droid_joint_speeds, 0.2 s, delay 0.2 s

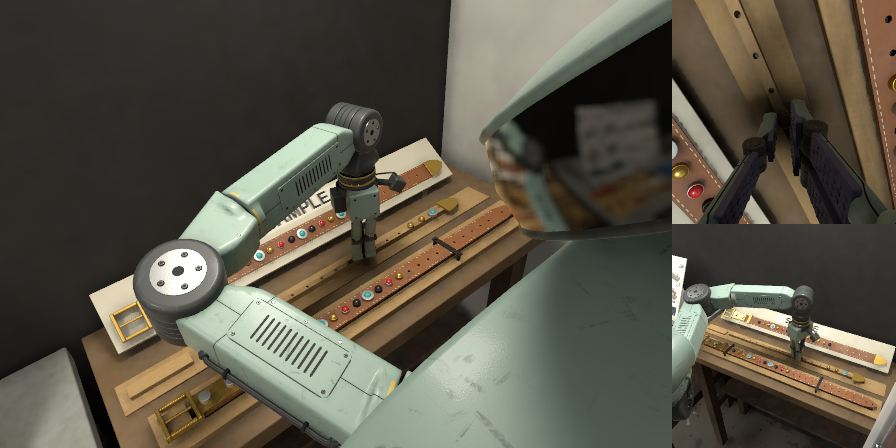R joints -31 103 80 105 75 95 36, 661 -192 22, 0 0 -100, -92 38 0, 11. Torso joints 580. Base. Camera 139 205 576, 67 -44 -60, -60 -80 -8

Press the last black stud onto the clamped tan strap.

[0.10, 0.15, -0.16, -0.03, -0.19, 0.11, -0.14, 1.00, 0.000, 0.000, 0.000, 0.00]
